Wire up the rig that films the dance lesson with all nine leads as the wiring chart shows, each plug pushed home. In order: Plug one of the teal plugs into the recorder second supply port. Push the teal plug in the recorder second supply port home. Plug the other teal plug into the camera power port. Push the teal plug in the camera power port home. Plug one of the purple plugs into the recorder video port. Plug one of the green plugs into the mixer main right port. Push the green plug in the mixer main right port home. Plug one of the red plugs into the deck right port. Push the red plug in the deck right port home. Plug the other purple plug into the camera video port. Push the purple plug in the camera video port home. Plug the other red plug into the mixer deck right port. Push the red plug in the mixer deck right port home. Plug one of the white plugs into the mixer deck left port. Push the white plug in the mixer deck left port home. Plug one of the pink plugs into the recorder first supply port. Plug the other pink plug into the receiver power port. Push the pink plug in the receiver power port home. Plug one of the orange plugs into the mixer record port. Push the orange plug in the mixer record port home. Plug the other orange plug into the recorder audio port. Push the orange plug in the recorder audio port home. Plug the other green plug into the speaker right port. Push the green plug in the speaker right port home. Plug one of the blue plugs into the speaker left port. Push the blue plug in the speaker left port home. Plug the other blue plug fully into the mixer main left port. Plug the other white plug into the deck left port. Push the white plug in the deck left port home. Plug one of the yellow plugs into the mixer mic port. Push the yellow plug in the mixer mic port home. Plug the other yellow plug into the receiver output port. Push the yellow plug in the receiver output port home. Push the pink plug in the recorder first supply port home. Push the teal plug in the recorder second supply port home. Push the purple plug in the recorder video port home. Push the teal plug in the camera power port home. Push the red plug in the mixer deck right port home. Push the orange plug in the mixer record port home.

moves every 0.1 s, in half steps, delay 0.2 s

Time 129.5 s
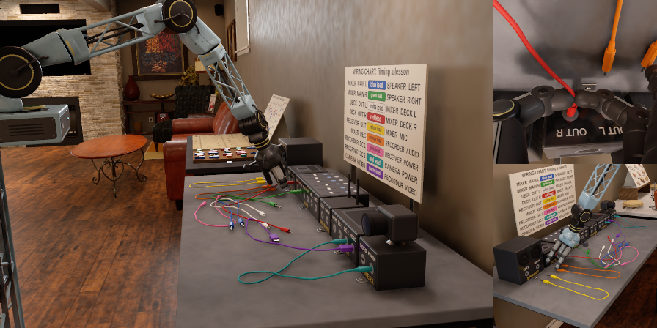C512 R530610676539590518479490597000t500488656i530597676m500509658r470595676e446456623

R501498498t500489502i500516491m500510500r500517491
R501496498t500484502i500522487m500517502r500523486
R500490497t500483502i500518488m500519502r500518487
R494484498t500489502i500514489m500513502
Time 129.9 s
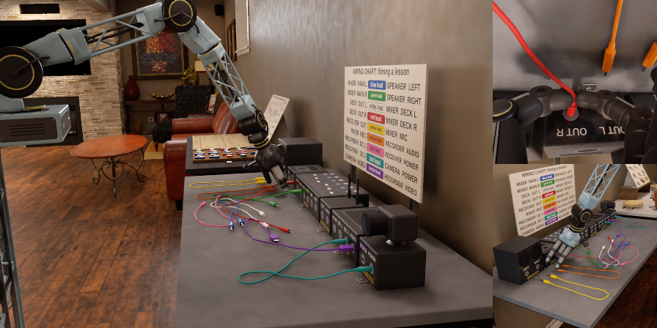C512 R531609676540590518480490597011t500481657i530611668m500515658r470612667e445455624

R491476499t500496500m500505500r500506495
R489470495500502500500m500499500r500505496
R488454475500508500500m500499500
R487440449500516500500m500499500
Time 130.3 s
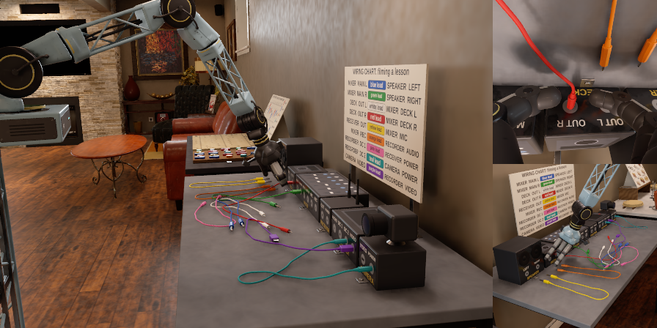C512 R529604675540590518480490597032t500471658i530624658m500527660r470623659e443450623

R488440423502526501500
R490454400502534501500
R492476387499544502500
R490490383499548502500
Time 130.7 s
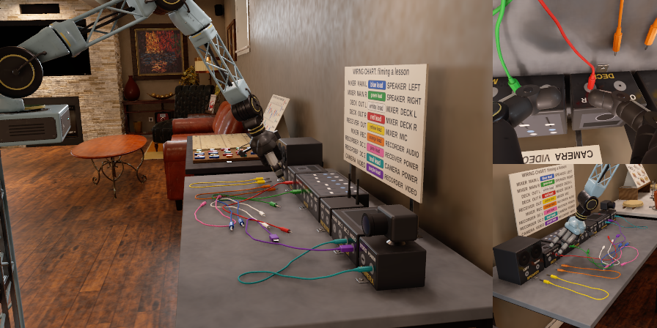C512 R526593660542590512497488599031t500471658i530624657m500526660r470623658e437437622

R488498384498550499500
R491500381498552499500
R491500381497552500500
R489502380499552502500
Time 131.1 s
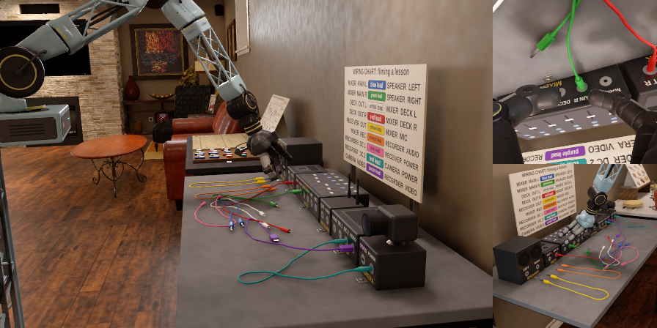C512 R524592635544590497532488594031t500471658i530624657m500526660r470623658e431433627

R489502380500552500500
R489500380498550499500
R490500383497550500500
R490500383497550500500
